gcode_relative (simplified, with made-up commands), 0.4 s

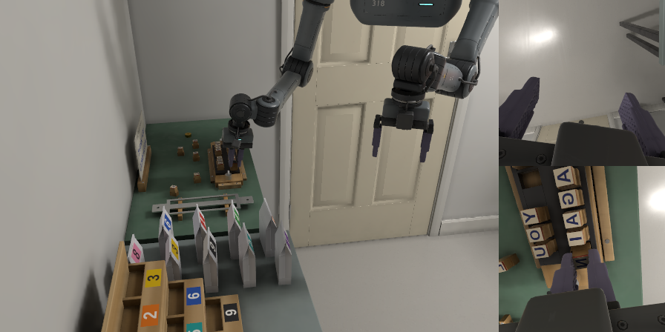R 311 -470 64, -10 -17 -98, -42 90 -11, 17. L 565 29 291, 0 0 -100, 0 -100 0, 94. Base. Camera 1543 -14 773, -83 -27 -48, -30 95 -2

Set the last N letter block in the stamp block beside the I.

T1 G91 G1 X-4.1 Y-7.3 Z-6.4 A8.7 B-5.1 C-0.5 S8.9
